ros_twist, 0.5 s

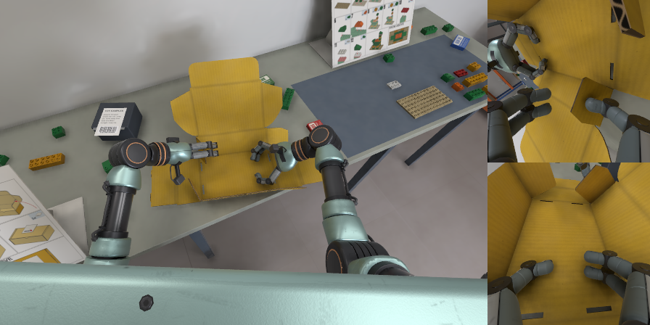R 486 -19 11, -3 79 -61, 97 16 16, 40, tips 0 -29 129, 12 28 131, -12 28 130. L 499 122 75, 46 -63 -63, 19 76 -62, 45, tips 0 31 129, 12 -31 131, -12 -31 131. Base. Head 2 60. Camera 112 2 683, 50 2 -86, 3 -100 0

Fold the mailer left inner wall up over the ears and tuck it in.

right_twist: {linear: {x: 0.000, y: 0.000, z: 0.000}, angular: {x: 0.00, y: 0.00, z: 0.00}}
right_gripper: {position: 0.040}
right_thumb: {thumb_x: 0.000, thumb_y: 0.000, thumb_z: 0.000}
right_index: {index_x: 0.000, index_y: 0.000, index_z: 0.000}
right_middle: {middle_x: 0.000, middle_y: 0.000, middle_z: 0.000}
left_twist: {linear: {x: -0.085, y: 0.197, z: -0.034}, angular: {x: 0.52, y: 0.42, z: 0.26}}
left_gripper: {position: 0.046}
left_thumb: {thumb_x: 0.000, thumb_y: 0.002, thumb_z: 0.002}
left_index: {index_x: 0.000, index_y: 0.000, index_z: 0.000}
left_middle: {middle_x: 0.000, middle_y: 0.000, middle_z: 0.000}
cmd_vel: {linear: {x: 0.000, y: 0.000}, angular: {z: 0.000}}
head: {pan: 0.00, tilt: 0.00}
